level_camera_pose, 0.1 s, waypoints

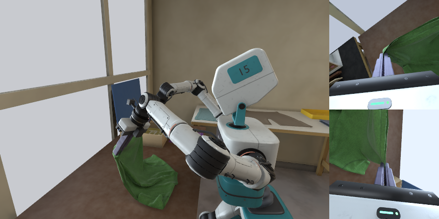R -125 367 953, -53 84 12, -75 -53 39, 3. L -192 365 663, -53 84 12, 55 24 80, 3. Base. Camera 631, 0 27 96, 100 0 0
R469592488447584512425447539003 L452591416447584512555524580003 B500500500

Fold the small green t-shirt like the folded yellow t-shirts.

R471592491447584511424447536003 L453591419446584510552524582005 B508500519
